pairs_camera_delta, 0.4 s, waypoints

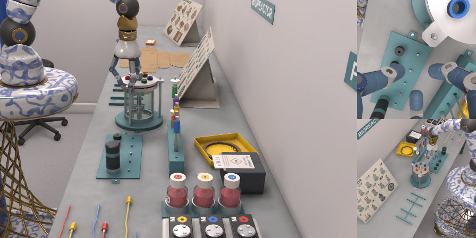R -173 -127 1395, -5 91 41, 99 8 -7, 34, tips 0 -24 146, 21 13 147, -22 12 147. Base. Camera 668, 3 -91 -41

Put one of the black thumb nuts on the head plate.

position x=-23 y=+104 z=-59 rotation rx=-1.3 ry=+23.8 rz=+10.2 thumb thumb_x=+0 thumb_y=-1 thumb_z=+1 index index_x=+0 index_y=+0 index_z=+0 middle middle_x=+0 middle_y=+0 middle_z=+0 | base forward=+0 left=+0 turn_left=+0.0
